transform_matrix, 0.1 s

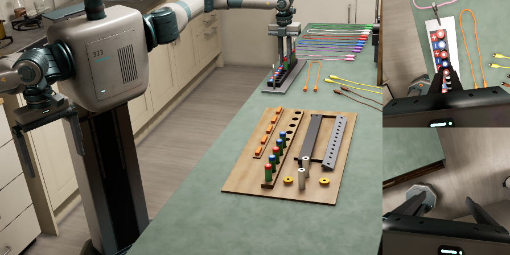R 456 -392 268, 0 0 -100, 0 -100 0, 128. L 121 807 71, 0 0 -100, 89 45 0, 20. Base. Camera 1668 -799 960, -73 50 -47, 61 78 -11
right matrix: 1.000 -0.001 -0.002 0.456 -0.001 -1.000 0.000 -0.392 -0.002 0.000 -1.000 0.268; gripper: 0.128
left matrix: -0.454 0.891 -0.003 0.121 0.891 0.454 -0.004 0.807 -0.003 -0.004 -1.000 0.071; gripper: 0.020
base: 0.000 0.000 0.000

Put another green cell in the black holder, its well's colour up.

right matrix: 1.000 0.000 -0.002 0.456 0.000 -1.000 0.001 -0.392 -0.002 -0.001 -1.000 0.268
left matrix: -0.454 0.891 0.005 0.122 0.891 0.454 -0.004 0.806 -0.006 0.003 -1.000 0.071; gripper: 0.035
